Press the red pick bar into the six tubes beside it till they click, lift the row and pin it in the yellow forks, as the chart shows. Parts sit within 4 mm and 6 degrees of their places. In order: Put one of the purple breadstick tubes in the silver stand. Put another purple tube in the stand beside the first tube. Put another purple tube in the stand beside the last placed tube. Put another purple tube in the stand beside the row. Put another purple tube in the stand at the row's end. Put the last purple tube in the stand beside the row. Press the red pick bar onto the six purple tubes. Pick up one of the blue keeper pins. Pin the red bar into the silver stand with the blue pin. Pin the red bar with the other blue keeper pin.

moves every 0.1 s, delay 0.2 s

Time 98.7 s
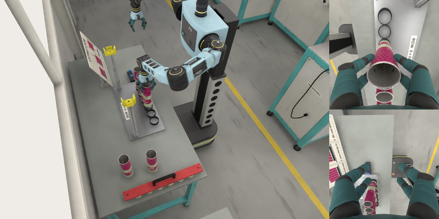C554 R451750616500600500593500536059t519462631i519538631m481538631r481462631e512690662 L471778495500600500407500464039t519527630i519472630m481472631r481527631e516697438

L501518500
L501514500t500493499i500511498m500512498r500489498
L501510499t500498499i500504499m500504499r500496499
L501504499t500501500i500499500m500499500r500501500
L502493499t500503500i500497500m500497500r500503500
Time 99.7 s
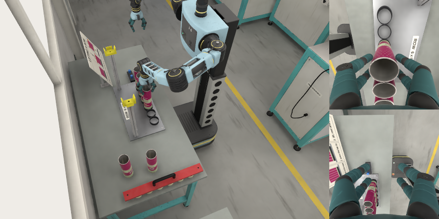C554 R451750616500600500593500536059t519462631i519538631m481538631r481462631e512690662 L471781494500600500407500464050t519533631i519467631m481467631r481533631e516699438

L516486454
L519494444
L521499438
L521500437
L521500437
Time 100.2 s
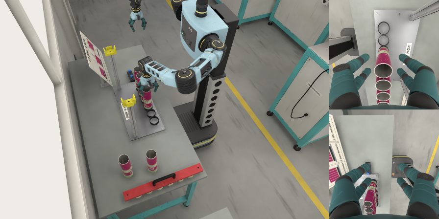C554 R451750616500600500593500536059t519462631i519538631m481538631r481462631e512689662 L475770481499600501407500464061t519539631i519461631m481462631r481538631e527693428

L521500438
L521500437
L521500437e544500489
L521500437
L521500439
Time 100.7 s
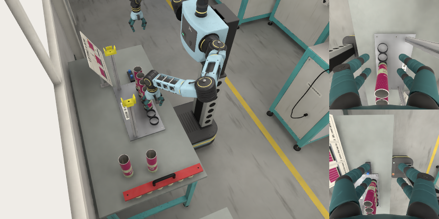C554 R451750616500600500593500536059t519462631i519538631m481538631r481462631e512689662 L484770454500600501407500464061t519539631i519461631m481462631r481538631e549694418

L519502446
L516505455
L510511470
L506515483
L502512493
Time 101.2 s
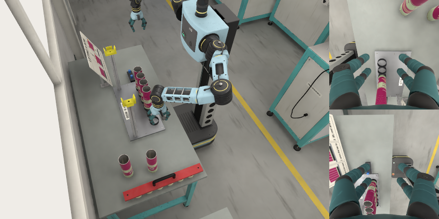C554 R451750615500600500593500536059t519462631i519538631m481538631r481462631e512689662 L492771429500600501407500464061t519539631i519461631m481462631r481538631e565695416

hold
L501501500
hold
hold
hold
